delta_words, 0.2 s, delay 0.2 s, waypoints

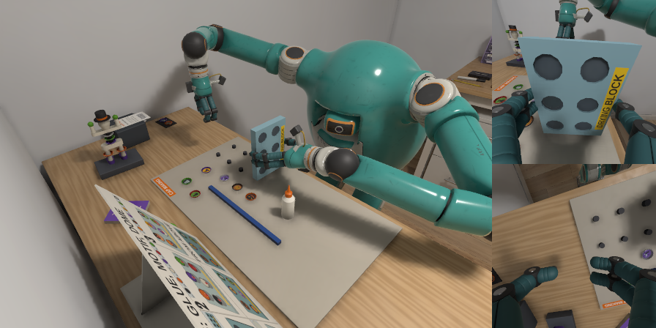R -158 440 875, 1 100 0, 46 0 -89, 41, tips 0 -30 129, 12 29 131, -12 29 131. L 47 452 683, -63 28 73, 76 0 65, 106, tips 0 63 146, 12 -60 147, -12 -60 147. Base. Camera 557, -3 59 81, 100 5 0

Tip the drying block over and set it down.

R away 1 open 1t500500500i500500500m500500500 L right 1 up 1 away 1 tipaway 4 tipleft 3 close 15t500472501i500524501m500524501 B500500500
